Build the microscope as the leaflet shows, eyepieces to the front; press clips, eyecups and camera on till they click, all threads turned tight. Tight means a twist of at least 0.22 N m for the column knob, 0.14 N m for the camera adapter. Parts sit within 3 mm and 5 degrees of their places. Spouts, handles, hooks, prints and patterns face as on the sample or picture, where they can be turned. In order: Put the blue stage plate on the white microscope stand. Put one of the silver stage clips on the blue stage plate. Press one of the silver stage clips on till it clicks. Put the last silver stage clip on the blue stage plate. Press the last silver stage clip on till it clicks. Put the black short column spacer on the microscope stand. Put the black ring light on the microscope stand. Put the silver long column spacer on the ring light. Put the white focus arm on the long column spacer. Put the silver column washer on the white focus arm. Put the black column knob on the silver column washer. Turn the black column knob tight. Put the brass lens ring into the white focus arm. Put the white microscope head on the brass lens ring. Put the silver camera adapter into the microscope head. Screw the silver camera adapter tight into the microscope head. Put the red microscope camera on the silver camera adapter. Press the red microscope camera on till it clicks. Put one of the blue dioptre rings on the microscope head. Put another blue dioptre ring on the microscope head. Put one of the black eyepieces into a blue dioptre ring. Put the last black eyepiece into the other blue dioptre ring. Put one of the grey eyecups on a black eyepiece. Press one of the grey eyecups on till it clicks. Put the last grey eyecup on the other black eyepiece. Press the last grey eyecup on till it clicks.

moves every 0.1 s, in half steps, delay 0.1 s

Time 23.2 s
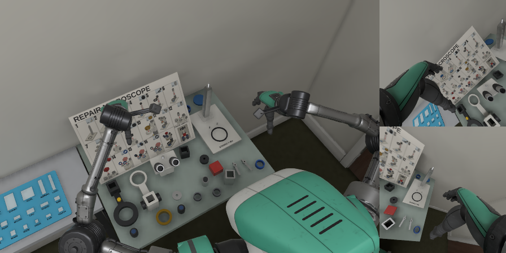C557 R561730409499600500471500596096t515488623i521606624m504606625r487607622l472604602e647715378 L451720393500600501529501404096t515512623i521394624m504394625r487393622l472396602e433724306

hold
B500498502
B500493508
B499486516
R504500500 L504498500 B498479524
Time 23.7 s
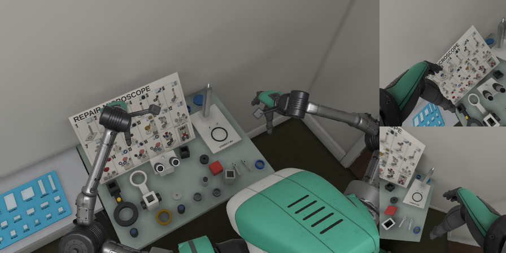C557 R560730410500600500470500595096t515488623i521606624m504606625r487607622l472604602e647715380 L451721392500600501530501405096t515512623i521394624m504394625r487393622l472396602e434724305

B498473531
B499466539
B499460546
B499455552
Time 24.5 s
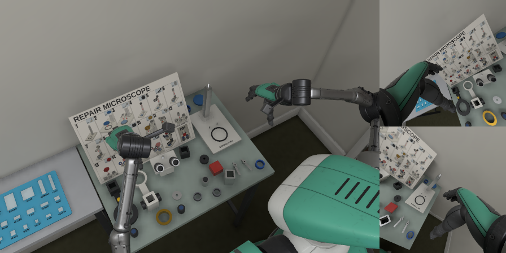C557 R559730417499600500445500583096t515488623i521606624m504606625r487607622l472604602e651715409 L459720369500600501555501417096t515512623i521394624m504394625r487393622l472396602e463724283

B499437572
B500436574
B499435575
B499435575
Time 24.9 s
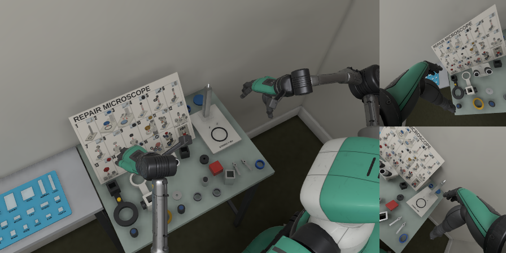C557 R556730422499600500428500569096t515488623i521606624m504606625r487607622l472604602e648715434 L469720354500600501572501430096t515512623i521394624m504394625r487393622l472396602e491724271

B499436573
B500438571
B499440569
B499443566
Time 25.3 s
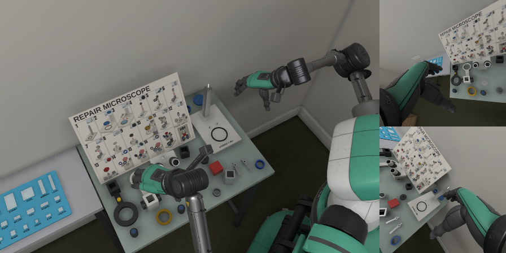C557 R553730426499600500415499552096t515488623i521606624m504606625r487607622l472604602e639715458 L482720341499600501585501448096t515512623i521394624m504394625r487393622l472396602e522724264

B499447561
B499452556
B498457550
B498462544
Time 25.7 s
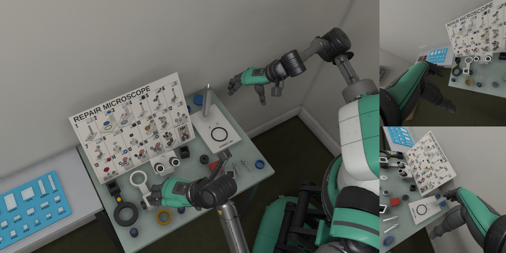C557 R549730429499600500407500538096t515488623i521606624m504606625r487607622l472604602e628715476 L493720334499600501592501462096t515512623i521394624m504394625r487393622l472396602e548724265

B499468537
B499474530
B499481522
B499488514
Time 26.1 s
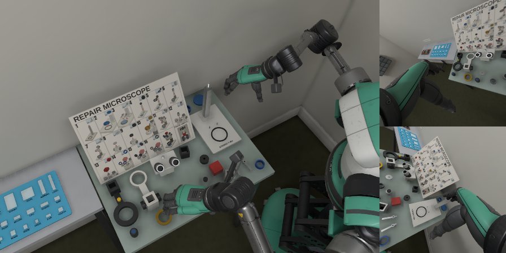C557 R546730431499600499404500526096t515488623i521606624m504606625r487607622l472604602e619715487 L502720330499600501596501474096t515512623i521394624m504394625r487393622l472396602e564724267

hold
hold
hold
hold
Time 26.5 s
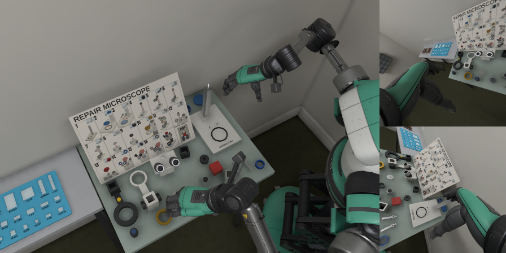C557 R546730431499600500403500525096t515488623i521606624m504606625r487607622l472604602e617715489 L503720329499600501597501475096t515512623i521394624m504394625r487393622l472396602e568724268

hold
hold
hold
hold
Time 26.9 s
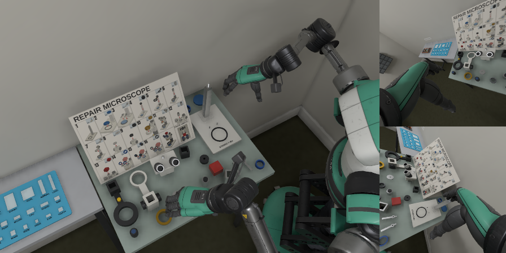C557 R546730431499600500403500525096t515488623i521606624m504606625r487607622l472604602e617715489 L503720329499600501597501475096t515512623i521394624m504394625r487393622l472396602e568724268

hold
Rr500499500
Ri501500500m501500500r500482501l500495503
Ri502500500r501452490l503467506
Rm502500500r502437461l507440489
Rr502455449l507442460
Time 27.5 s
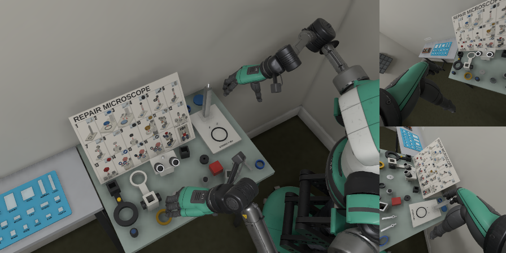C557 R546730431499600500403500525096t515488623i522605624m505606625r488585622l472595607e617715489 L503720329499600501597501475096t515512623i521394624m504394625r487393622l472396602e568724268

Ri501500500l502470454
Rr501498480l500494469
Rl501501489
Rr500500495l501500496
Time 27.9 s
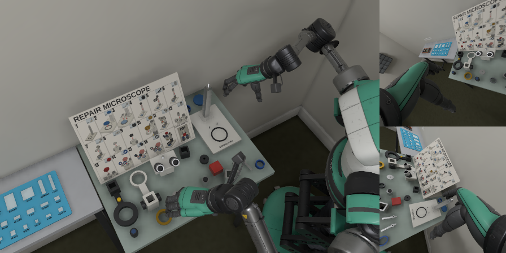C557 R546730431499600500403500525096t515488623i523605624m506606625r490540572l478538566e617715489 L503720329499600501597501475096t515512623i521394624m504394625r487393622l472396602e568724268

R502500498498500500500r500500498
R504504492494500498500
R507510486486502497500
R511514476478502493500
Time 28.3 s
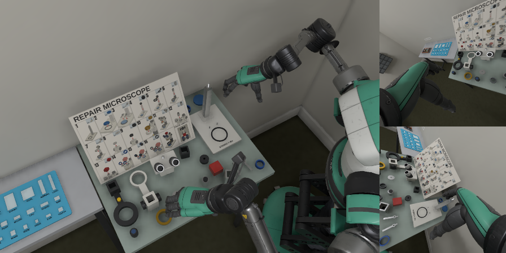C557 R546731430500600498403500525096t515488623i524605624m506606625r490540567l479539560e617715489 L503720329499600501597501475096t515512623i521394624m504394625r487393622l472396602e568724268

R515518467470504489500
R518518459463506485500
R524518451455508482500e512516510
R532514443447510478500e516514509
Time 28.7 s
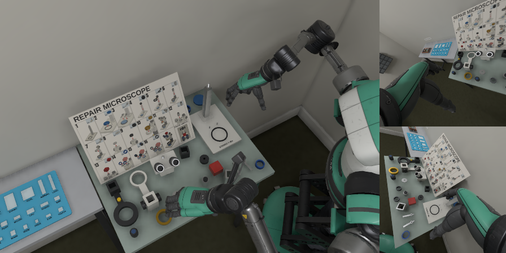C557 R549734422507597477404513526096t515488623i524605624m506606625r490540566l479539560e618719490 L503720329499600501597501475096t515512623i521394624m504394625r487393622l472396602e568724268

R538510438441514472500
R542500436435518467500
R543488434430522459500
R544474436426528449500
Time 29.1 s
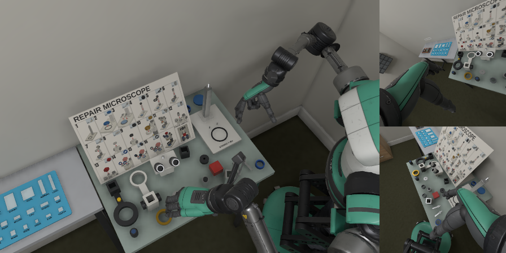C557 R557736408520576438412542524096t515488623i524605624m506606625r490540566l479539560e621723492 L503720329499600501597501475096t515512623i521394624m504394625r487393622l472396602e568724268

R542462440422530439500
R538448448419534431500
R528436461421536423500
R517428477421536413500
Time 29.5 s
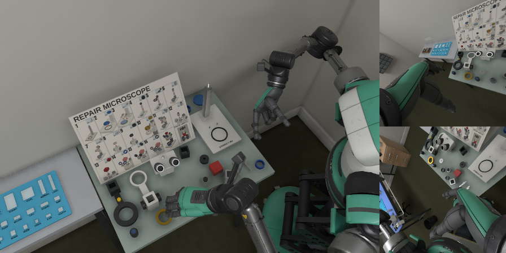C557 R566728395524528407438578508096t515488623i524605624m506606625r490540566l479539560e626729494 L503720329499600501597501475096t515512623i521394624m504394625r487393622l472396602e568724268

R506426492418534403500
R490428508420534393500
R475434523421530387500
R457444538419528387500
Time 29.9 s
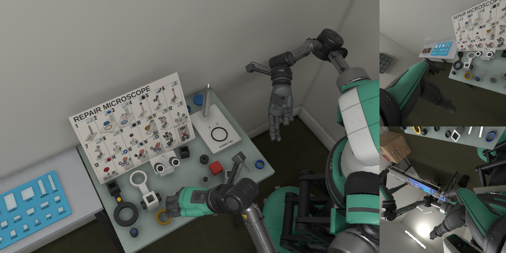C557 R566708392487458410504590458096t515488623i524605624m506606625r490540566l479539560e634733496 L503720329499600501597501475096t515512623i521394624m504394625r487393622l472396602e568724268

R438454550418530389500
R421466565418534395500
R407484578422540403500
R403510584430544411500
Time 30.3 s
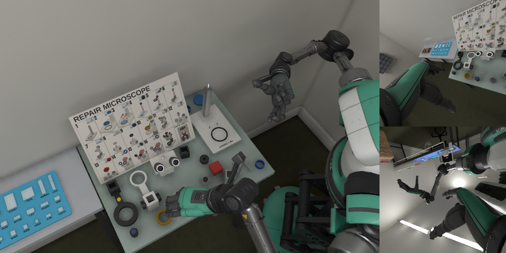C557 R552698403430450450541528413096t515488623i524605624m506606625r490540566l479539560e641736497 L503720329499600501597501475096t515512623i521394624m504394625r487393622l472396602e568724268

R411538586437544414500
R425564583445544416500
R443586576451542416500e508504500
R465600565455538416500e506506500
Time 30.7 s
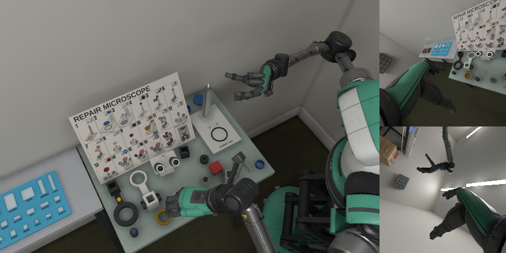C557 R532707423400494493509466406096t515488623i524605624m506606625r490540566l479539560e644737497 L503720329499600501597501475096t515512623i521394624m504394625r487393622l472396602e568724268

R486614555461534415500e506508500
R508618544467530419500
R525614531471526423500
R541606518475522425500
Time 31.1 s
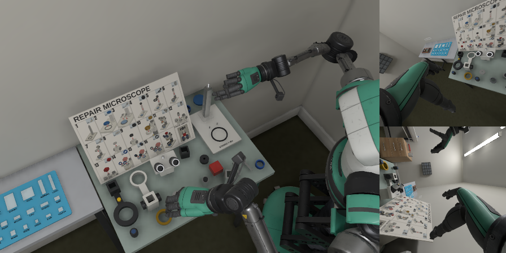C557 R529732436416553510459449424096t515488623i524605624m506606625r490540566l479539560e645738497 L503720329499600501597501475096t515512623i521394624m504394625r487393622l472396602e568724268

R552594510477520429500e502504500
R560582506481516435500e504506500
R562570502486512443500e504504500
R560556500490510448500e502502500
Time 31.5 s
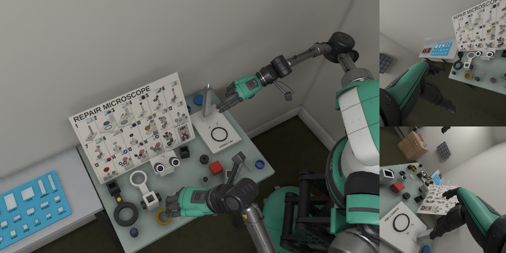C557 R541755438455589507427468440096t515488623i524605624m506606625r490540566l479539560e647738497 L503721329499600501597501475096t515512623i521394624m504394625r487393622l472396602e568724268

R558544498492508454500e500502500
R552534496493506462500
R542526496495504468500
R532516497497502476500
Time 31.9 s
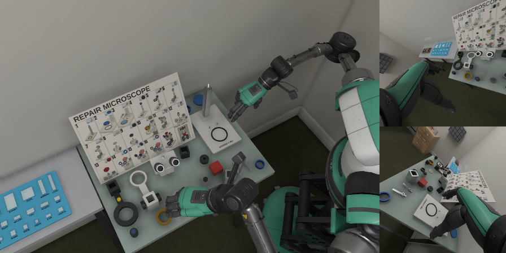C557 R554766438487599502416490446096t515488623i524605624m506606625r490540566l479539560e648738497 L503721329499600501597501475096t515512623i521394624m504394625r487393622l472396602e568724268

R522510497497500484500
R512504500
R504500500500500498500
hold
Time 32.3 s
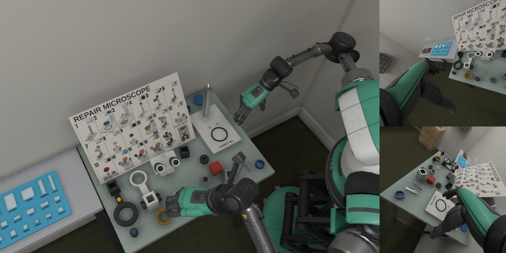C557 R560768437500600500415500447096t515488623i524605624m506606625r490540566l479539560e648738497 L503720329499600501597501475096t515512623i521394624m504394625r487393622l472396602e568724268

hold
R498502504t500502501i500497501m500498500
R496504512t500506502i500494502m500497501r500500499
R493508526t500527504i499484503m500486501r500500498l500501498
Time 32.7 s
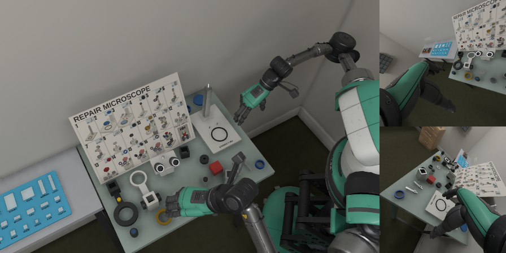C557 R559769438500600500415500447096t515489623i524604625m506605625r490540566l479539560e648738497 L503720329499600501597501475096t515512623i521394624m504394625r487393622l472396602e568724268

R490510542t500503501i500495500m500496500r500501500l501500500
R484516563t500501499i500499499m500497499
R479524581t500498499i500504499m500499499r500500501l500500501
R472528591t501526501i500490502m500486500r500500498l500500498
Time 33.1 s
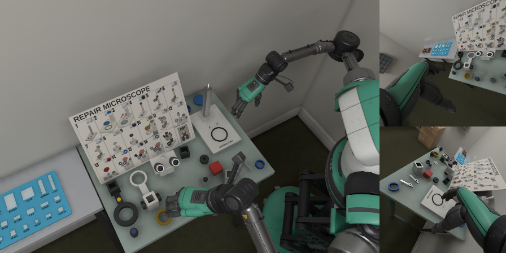C557 R557772448500600500415500447085t515498625i523596626m506599625r490541566l479539560e651736497 L503720329499600501597501475096t515512623i521394624m504394625r487393622l472396602e568724268

R466530595t500499499i500496500m500496500r500499500l499500500
R456532592t500496498i500499499m500497500l500500501
R443534584t499489498i500502499m500499500r500500501l500500501
R427534569t500499499i500499499
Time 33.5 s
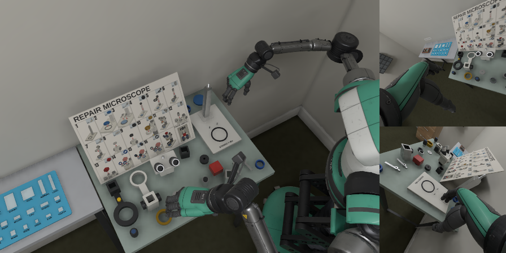C557 R548778468500600500415500447074t515503625i523592626m506592625r490540566l478539560e651738497 L503720329499600501597501475096t515512623i521394624m504394625r487393622l472396602e568724268

R414534553t500504500i500497500m500497500
R405534538i500497500
R401530528t500506500i500498500m500496499
R405526520t501520499i500490500m500489498r500500498l501500498
